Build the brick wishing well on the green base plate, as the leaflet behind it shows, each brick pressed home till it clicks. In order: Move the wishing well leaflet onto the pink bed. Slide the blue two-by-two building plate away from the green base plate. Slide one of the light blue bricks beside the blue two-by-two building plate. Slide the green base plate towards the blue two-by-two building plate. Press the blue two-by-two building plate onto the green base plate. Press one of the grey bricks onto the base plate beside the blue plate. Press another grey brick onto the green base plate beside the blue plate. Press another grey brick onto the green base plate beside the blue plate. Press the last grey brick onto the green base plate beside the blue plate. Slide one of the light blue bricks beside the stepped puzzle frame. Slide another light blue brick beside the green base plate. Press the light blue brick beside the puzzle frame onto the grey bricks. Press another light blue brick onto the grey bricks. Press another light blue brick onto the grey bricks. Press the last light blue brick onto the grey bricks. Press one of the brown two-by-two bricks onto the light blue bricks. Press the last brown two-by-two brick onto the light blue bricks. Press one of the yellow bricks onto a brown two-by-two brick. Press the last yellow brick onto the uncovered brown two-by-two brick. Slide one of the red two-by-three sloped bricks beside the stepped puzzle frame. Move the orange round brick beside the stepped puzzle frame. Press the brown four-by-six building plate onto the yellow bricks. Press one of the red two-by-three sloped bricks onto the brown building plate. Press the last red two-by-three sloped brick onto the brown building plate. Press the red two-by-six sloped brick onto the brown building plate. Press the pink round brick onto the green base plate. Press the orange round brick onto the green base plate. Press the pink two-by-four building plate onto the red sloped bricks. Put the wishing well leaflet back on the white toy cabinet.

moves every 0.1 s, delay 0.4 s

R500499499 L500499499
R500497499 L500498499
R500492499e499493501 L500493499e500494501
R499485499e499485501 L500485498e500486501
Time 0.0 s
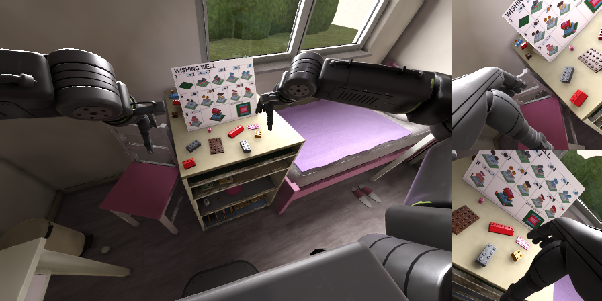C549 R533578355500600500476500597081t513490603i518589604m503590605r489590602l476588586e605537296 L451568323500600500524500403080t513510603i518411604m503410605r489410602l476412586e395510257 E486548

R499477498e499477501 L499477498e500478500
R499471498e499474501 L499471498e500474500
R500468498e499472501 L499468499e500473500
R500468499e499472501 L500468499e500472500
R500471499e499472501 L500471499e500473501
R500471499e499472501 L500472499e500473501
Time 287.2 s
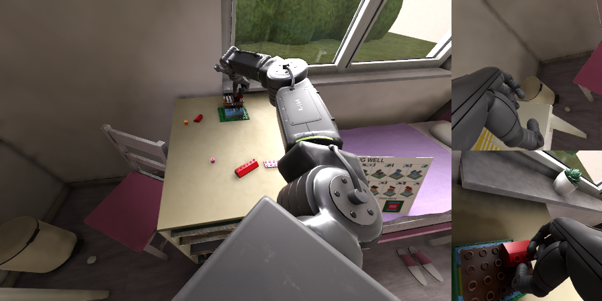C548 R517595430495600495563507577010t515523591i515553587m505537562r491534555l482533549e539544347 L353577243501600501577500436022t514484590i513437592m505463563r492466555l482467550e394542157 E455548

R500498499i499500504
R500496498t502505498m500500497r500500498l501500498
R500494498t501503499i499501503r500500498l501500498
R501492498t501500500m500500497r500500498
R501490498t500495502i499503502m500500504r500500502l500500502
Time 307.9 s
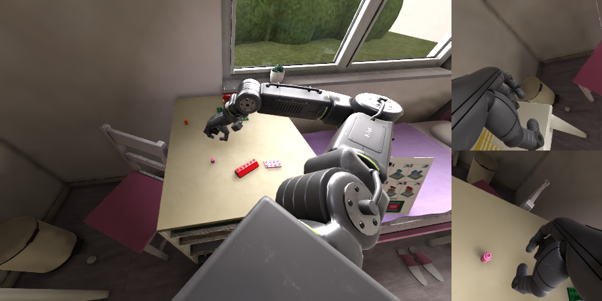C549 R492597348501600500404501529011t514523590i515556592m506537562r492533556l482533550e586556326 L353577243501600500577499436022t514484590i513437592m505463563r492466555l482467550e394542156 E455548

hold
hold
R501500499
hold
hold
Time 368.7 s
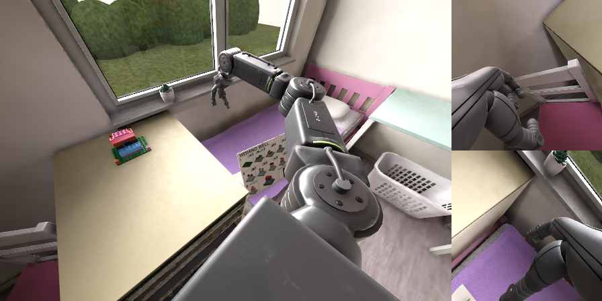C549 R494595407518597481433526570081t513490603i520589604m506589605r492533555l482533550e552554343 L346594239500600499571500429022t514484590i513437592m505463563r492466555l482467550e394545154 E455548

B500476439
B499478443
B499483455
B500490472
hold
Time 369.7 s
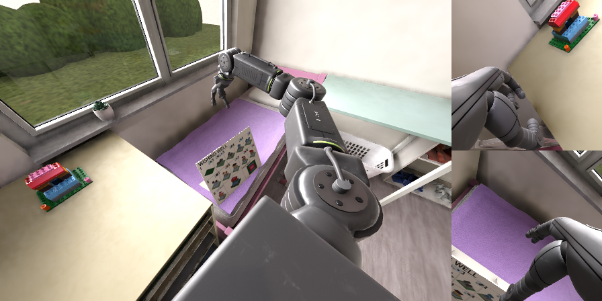C549 R494595407518597481433526570081t513490603i520589604m506589605r492533555l482533550e551554344 L346594238500600500571500429022t514484590i513437592m505463563r492466555l482467550e394545153 E455548

hold
hold
R501509498t500506501i500498501m500499500
R502520497t500511501i500493501m500493500
R503535497t500515501i500488501m500488500
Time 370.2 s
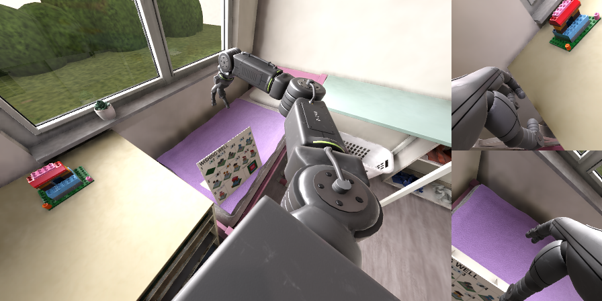C549 R495595407518596481433526570081t513490603i520589604m506589605r492533555l482533550e552554344 L346595239500600500571500429022t514484590i513437592m505463563r492466555l482467550e395545154 E455548

R503545496t500513500i500488500m500488500
R504552496500499500500t500512500i500490500m500488500
R504555495i500489500m500488500
R504556495t500508500i500489500m500488500
R504556495501499501500t500507500i500501500m500500499
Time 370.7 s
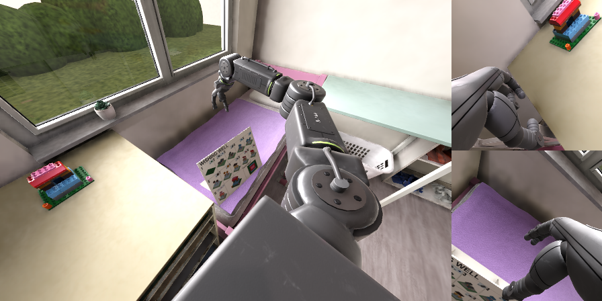C549 R495601407518596481433526570069t513500605i520581606m505583605r492533555l482533550e553556344 L346595239500600500571500429022t514484590i513437592m505463563r492466555l482467550e395545154 E455548

R505555494t500512498i499500499m500499499r500501498l500500499
R506552493t500502500i500496500m500496500r500501500l500499500e497516498
R508544491t500501500i500494500m500495500
R508533491t500496501i500499500m500499500r500500501l500500501
R506519493i500499500m500499500
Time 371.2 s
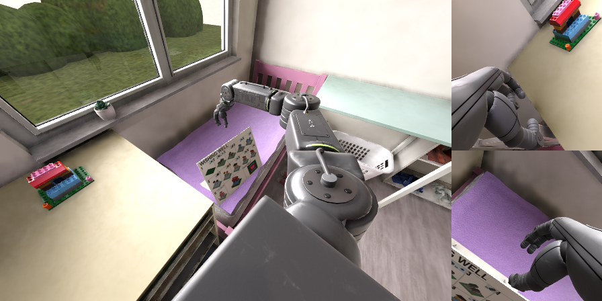C549 R496624405519596481432527569039t513514605i520566606m505566605r492533555l482533550e554564343 L346595239500600500571500429022t514484590i513437592m505463563r492466555l482467550e395545154 E455548

R504508496
hold
hold
hold
R503504497t500505500i500494500m500495500
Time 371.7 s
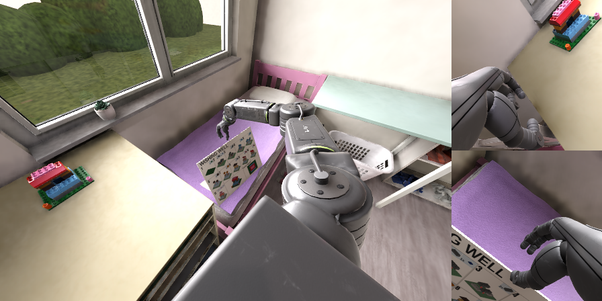C549 R499642402518597482432526569035t513517605i520564605m505564605r492534555l482533550e554569342 L346595239500600500571500429022t514484590i513437592m505463563r492466555l482467550e395545154 E455548

R506511495
R510519492t500505500i500494500m500495500
R511524490t500505500i500494500m500495500
R511524490t500505500i500494500m500495500
R508520491t500504500i500494500m500495500
R505512494t500505500i500494500m500495500
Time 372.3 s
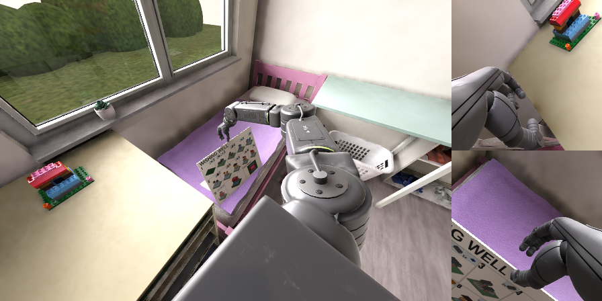C549 R500645401518597482432526569027t513520605i520559606m505559605r492534555l482533550e555570342 L346595239500600500571500429022t514484590i513437592m505463563r492466555l482467550e395545154 E455548

Rt499505500i500494500m500495500
Rt499505500i500494500m500495500
Rt500505500i500493500m500495500
Rt500506500i500498499m500495500
Rt500506500m500495500
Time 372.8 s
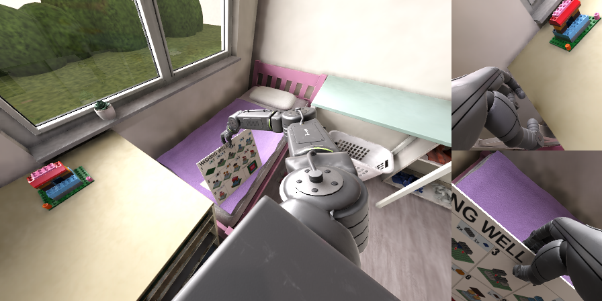C549 R504654398518597482432526569012t513526605i520550606m505552605r492534555l482533550e557573340 L346595239500600500571500429022t514484590i513437592m505463563r492466555l482467550e395545154 E455548

Rt500505498i499496498m500499499
Rt501510496i498491498m499496497r500500498l500500498
Rt502516492i497488496m499493495
Rt502517492i497488495m499492495r500500497l501500498
Rt502519492m500493496l501500498
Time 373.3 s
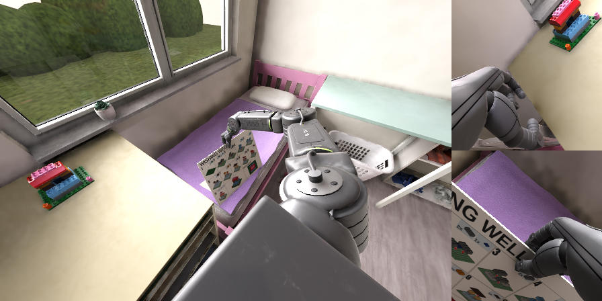C549 R504654398518597482432526569001t513532605i521545606m506546606r492534555l482533550e557573340 L346595239500600500571500429022t514484590i513437592m505463563r492466555l482467550e395545154 E455548

Ri496489496m500493497r500500498
Rr500500498l500500498
Rr500500498l500500498
hold
R501498498m499495497r499500498l500500498
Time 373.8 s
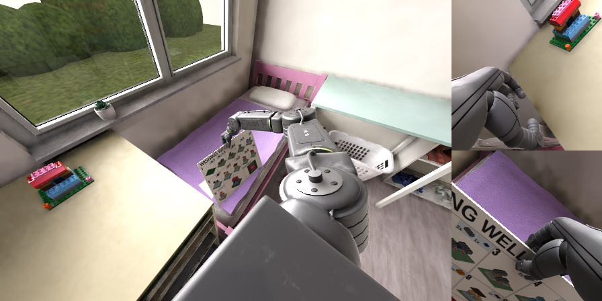C549 R504654398518597482432526569000t513533604i522543606m505544604r492534553l483533548e557573340 L346595239500600500571500429022t514484590i513437592m505463563r492466555l482467550e395545154 E455548

R507495493503499502500
R515490486505499505500
R523486478508500508500t503519492r500501498l500501499
R528484472509500510500
R531484469510500510500
